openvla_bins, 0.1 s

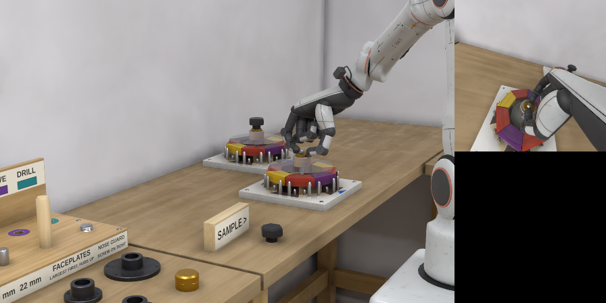R 186 10 1766, -22 97 2, -71 -17 68, 13, tips 25 42 155, 25 87 157, 9 64 89, -14 61 79, -31 60 72. Base. Camera 503, -1 -97 -22

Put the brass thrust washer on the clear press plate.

128 128 128 128 128 128 0 127 124 130 127 133 130 128 128 128 128 128 128 128 128 128 128 128 128
